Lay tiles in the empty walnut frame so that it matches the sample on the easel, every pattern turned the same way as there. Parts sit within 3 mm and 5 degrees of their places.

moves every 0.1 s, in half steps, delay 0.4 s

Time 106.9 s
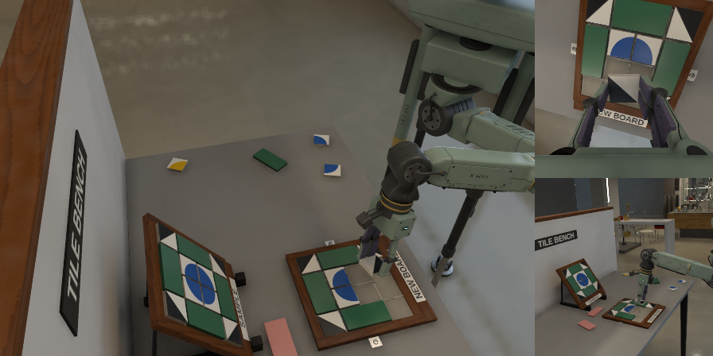C543 R567701388491599485458510590047e659656418

R512524479503510497500
R504520495
R500512500
R500506500
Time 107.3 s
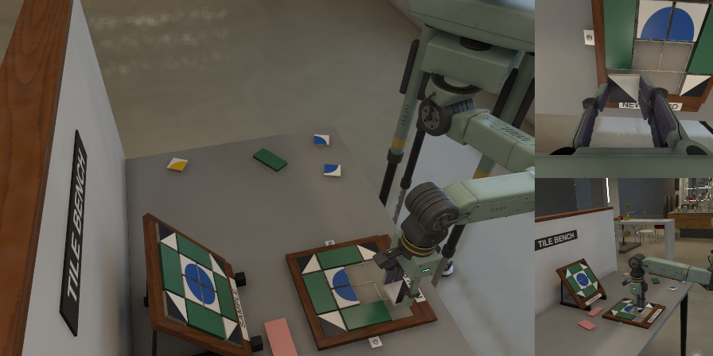C543 R576705375500600500473500596047e655659416

hold
hold
hold
R497508503500502500500
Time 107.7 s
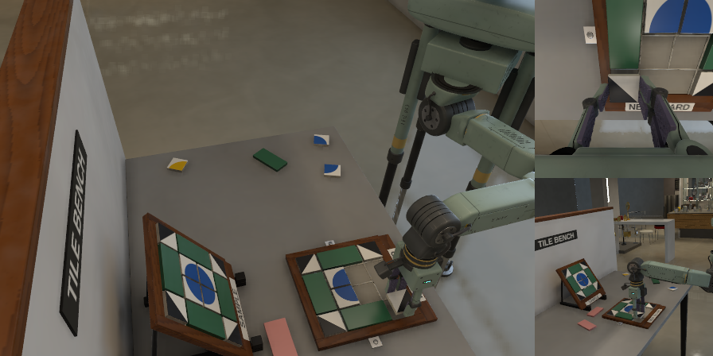C543 R577708375500600500473500596047e656660416

R495518502
R496522501
R497520501
R503516499e504514499
R506510496e504512499
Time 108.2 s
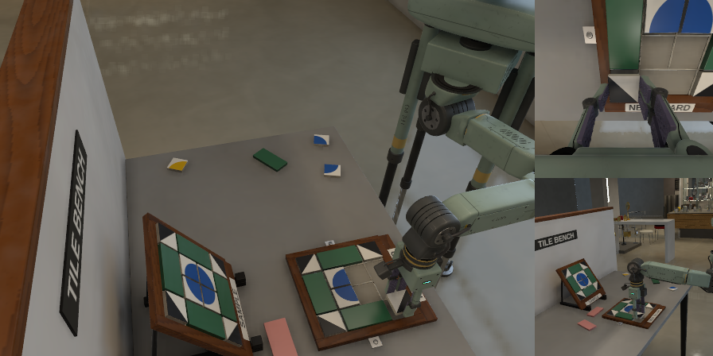C543 R576710375500600500474500597047e656661416

hold
hold
R500500500
hold
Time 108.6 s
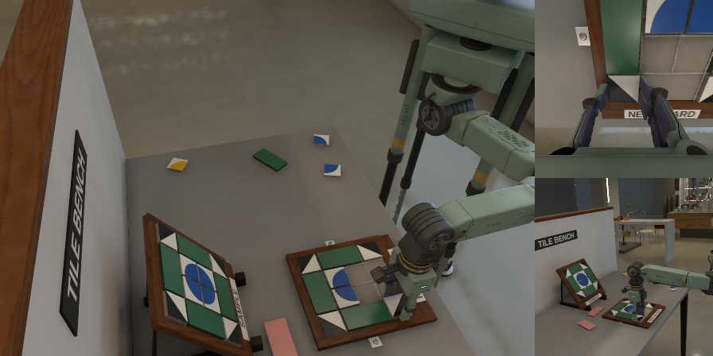C543 R576713375500600500474500597047e656664416

R500500500500500500510
R500500500500500500508
hold
hold
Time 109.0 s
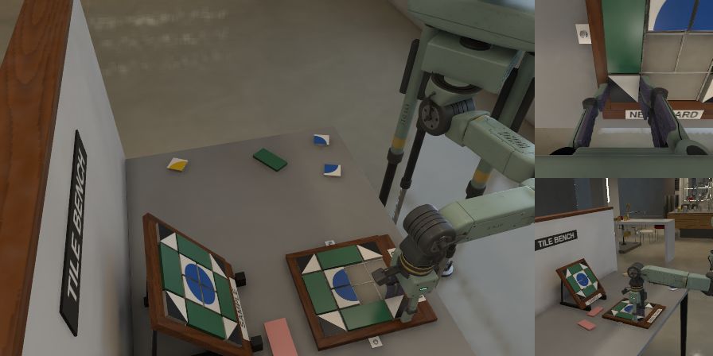C543 R576714375500600500474500597047e656664416

hold
hold
R500490500
R499478504500502500508
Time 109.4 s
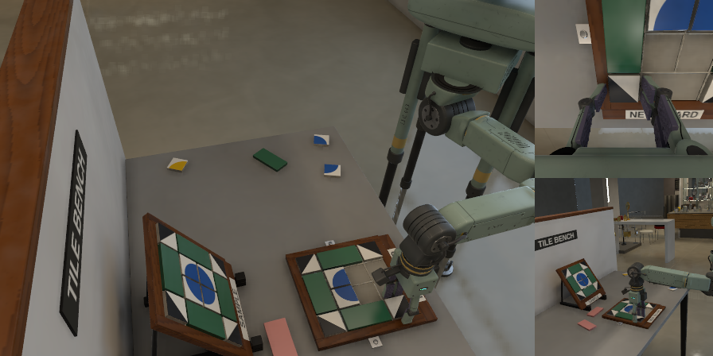C543 R576714375500600500474500597056e656664416

R489468517495508502500
R478464537488512504500
R465468562480510508500
R451472582476508515500
R446478591474506518500
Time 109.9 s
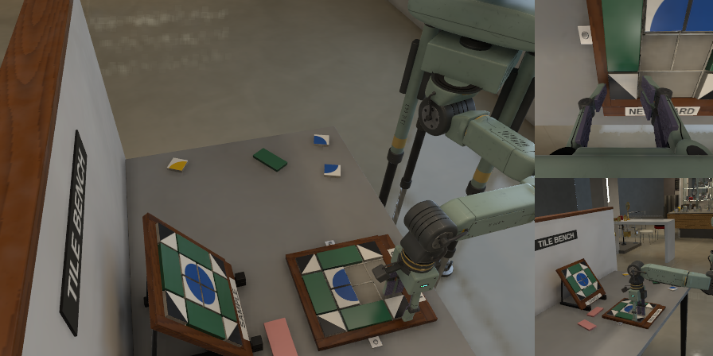C543 R575710376499600498477501597060e656662416

R443484594474506518500
R443488594478510520500e498500499
R443490594481518519500
R445492593488526510500
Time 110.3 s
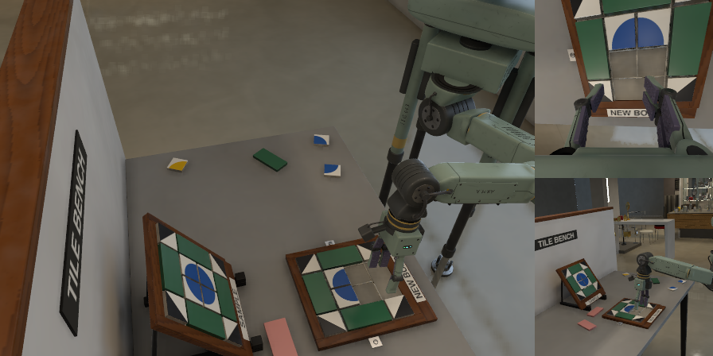C543 R566704393489598481482517597064e661658419

R447494596495530502500
R444494597500534500500
R445496595501536498500
R444498597501536498500
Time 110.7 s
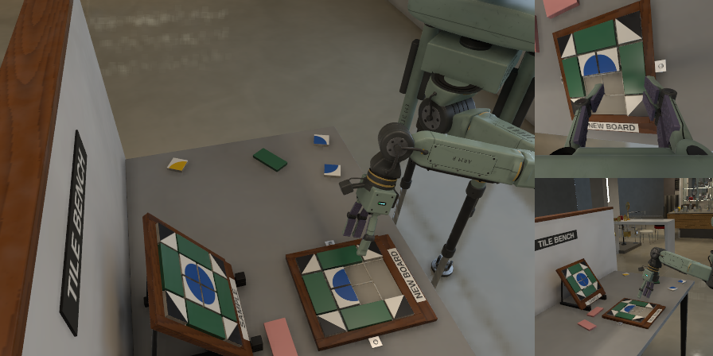C543 R554701413475592469492530595064e658656418

R447498596501534498500
R447498596498534499500
R447498596498534499500
R446500598501534498500
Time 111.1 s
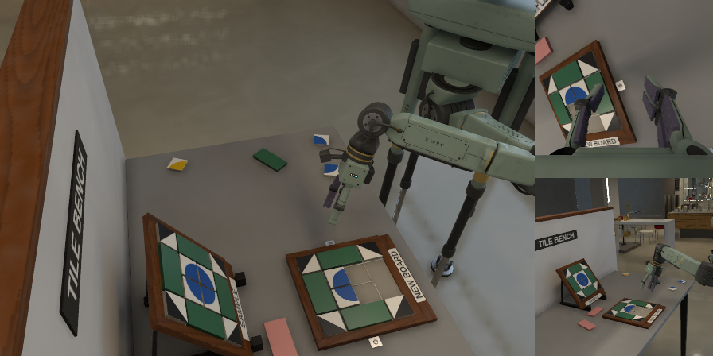C543 R542700435468592475517531594064e643653414

R447502596504532495500
R447504594507526487500e392496512
R447504596512520479500
R449506596513512475500
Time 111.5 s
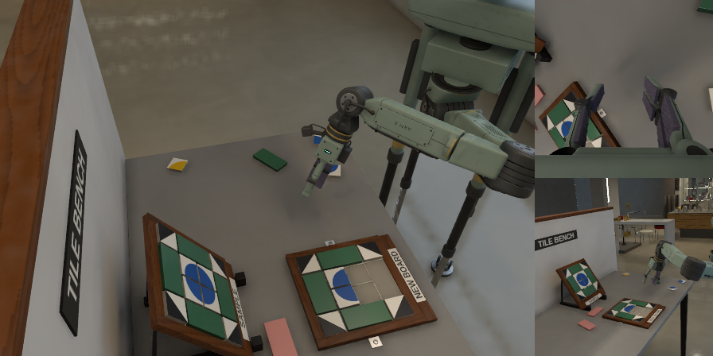C543 R530700457465592483541531586064e624650414

R451508595512506472500
R449508594508506471500
R450512593506510470500
R460518575502514477500
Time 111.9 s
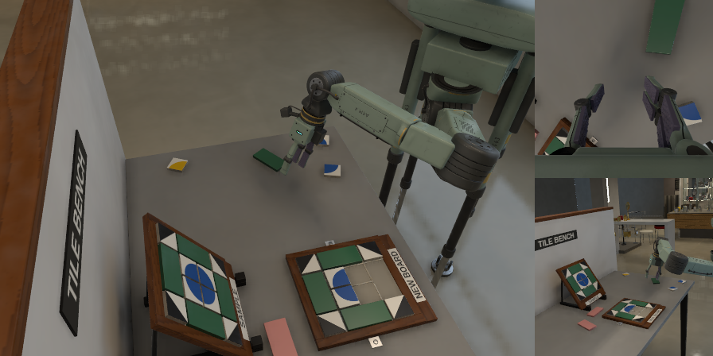C543 R518701478477597495557518580064e598648419

R473522552500514487500
R486522527
R495520507500502500500
R501512498
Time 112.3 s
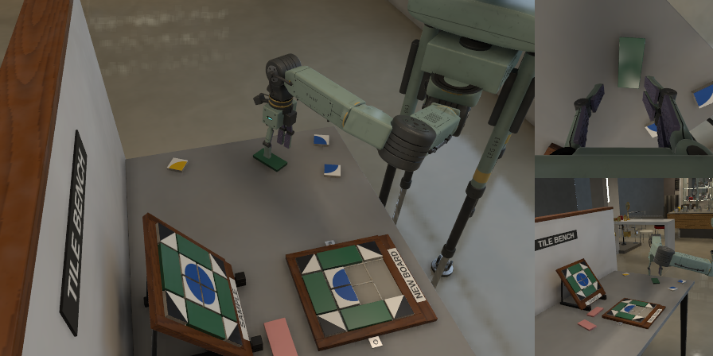C543 R508704497498600500565502576064e573648433

R501506498
hold
hold
hold
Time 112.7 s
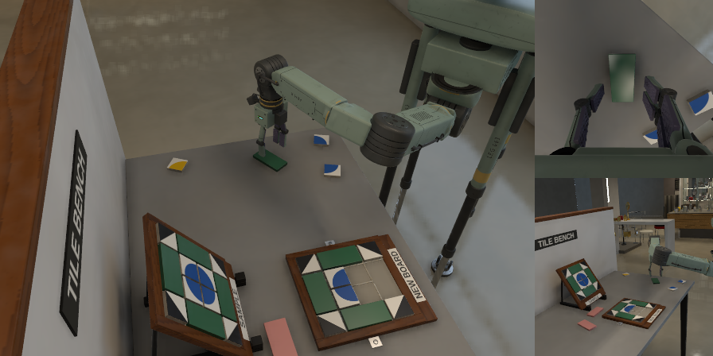C543 R506708500500600500568500573064e568650436

R497520501500498500493
R494540500
R496538499
R498528499
R500516500
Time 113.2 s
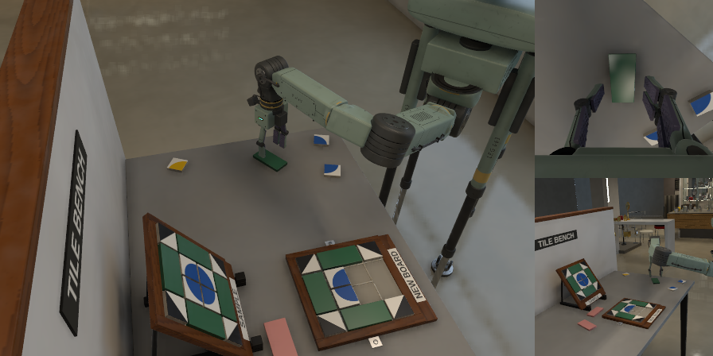C543 R506709500500600500568500574064e568651435

R500508500502498501480
hold
R501502498500500500500
R500502500
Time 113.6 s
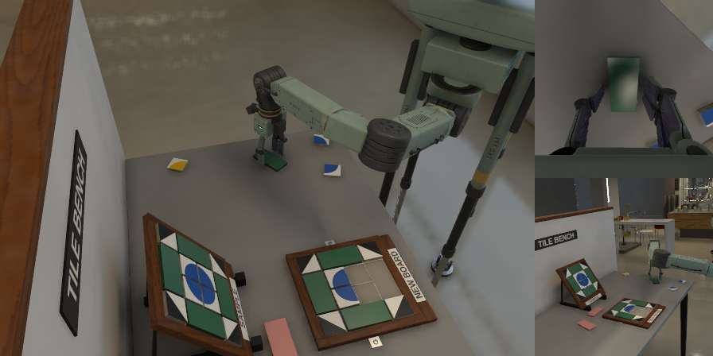C543 R505716500500600500567500574058e567654435

hold
R500502500500500500493
hold
R500500500
